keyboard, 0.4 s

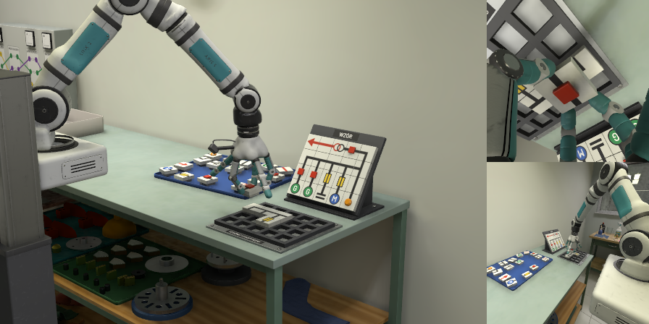R 16 614 1929, 4 100 5, 76 -7 64, 49, tips 0 -34 146, 119 -38 123, 19 26 146, -18 26 146, -115 -37 127. Base. Camera 1574, 0 27 96, 100 1 0

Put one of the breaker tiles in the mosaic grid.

> d10 f43 s38 q4 x14
